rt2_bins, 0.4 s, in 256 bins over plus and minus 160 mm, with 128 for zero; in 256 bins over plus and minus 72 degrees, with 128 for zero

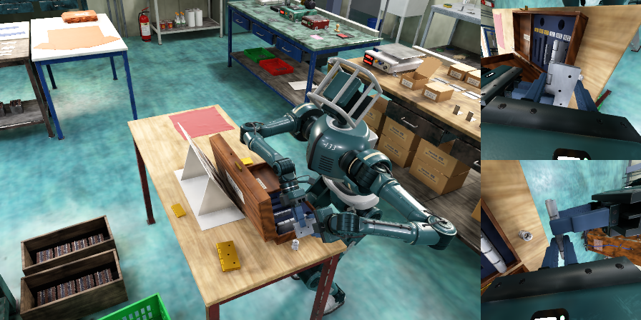R 372 263 151, 0 71 -71, 0 71 71, 11. L 335 280 143, 0 -71 -71, 1 71 -71, 53. Base. Camera 965 970 1066, -36 -73 -58, -90 43 2

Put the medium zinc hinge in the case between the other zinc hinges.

0 128 128 128 128 128 128 255 128 128 128 128 128 129 96 128 128 128
